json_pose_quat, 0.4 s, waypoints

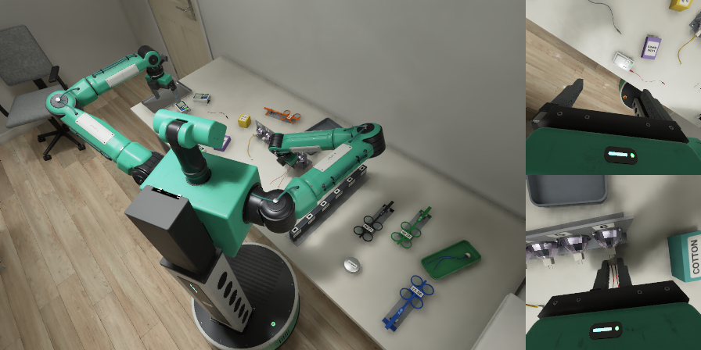R 491 -114 44, 30 -13 -94, -39 -92 0, 16. L 462 467 332, 0 0 -100, 0 -100 0, 110. Camera -369 -512 1170, 52 35 -78, 41 -90 -13
{"right": {"position": [0.491, -0.114, 0.044], "rotation": [0.035, 0.966, -0.196, 0.164], "gripper": 0.016}, "left": {"position": [0.462, 0.467, 0.332], "rotation": [0.001, 1.000, 0.001, 0.000], "gripper": 0.110}}

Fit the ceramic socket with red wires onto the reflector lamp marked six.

{"right": {"position": [0.500, -0.119, 0.044], "rotation": [0.033, 0.965, -0.198, 0.167], "gripper": 0.000}, "left": {"position": [0.462, 0.466, 0.332]}}
